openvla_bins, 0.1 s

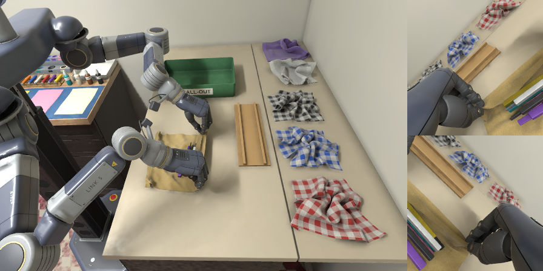R -20 119 724, 21 69 70, 96 -26 -3, 0, tips 13 41 124, 21 50 125, 5 50 127, -13 47 121, -27 49 109. L -5 -19 873, 21 73 65, -95 -2 32, 0, tips 15 -41 124, 22 -51 126, 2 -49 125, -12 -47 122, -28 -49 110. Base. Camera 641, -7 -72 -70

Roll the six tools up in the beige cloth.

126 128 128 128 129 127 0 128 128 128 128 128 128 128 128 128 128 128 128 128 128 128 126 128 128 128 130 126 0 128 128 128 128 128 128 128 128 128 128 128 128 128 128 128 128 128 128
